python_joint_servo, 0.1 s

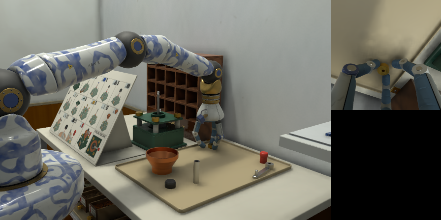R joints -11 70 -16 42 16 67 -87, 711 64 840, 4 0 -100, 5 100 0, 29, tips 0 -23 147, 19 11 146, -20 12 147. Torso joints 526. Base. Camera -52 -717 1219, 57 79 -23, 81 -59 1
arm.servo_j([-0.194, 1.219, -0.272, 0.726, 0.271, 1.177, -1.521])
arm.gripper.move(0.029)
arm.move_thumb(0.000, -0.023, 0.147)
arm.move_index(0.019, 0.011, 0.146)
arm.move_middle(-0.020, 0.012, 0.147)
torso.move(0.526)
base.move(0.000, 0.000, 0.000)

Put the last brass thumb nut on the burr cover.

arm.servo_j([-0.197, 1.217, -0.291, 0.733, 0.287, 1.214, -1.532])
arm.gripper.move(0.030)
arm.move_thumb(0.000, -0.022, 0.147)
arm.move_index(0.020, 0.011, 0.147)
arm.move_middle(-0.019, 0.012, 0.146)
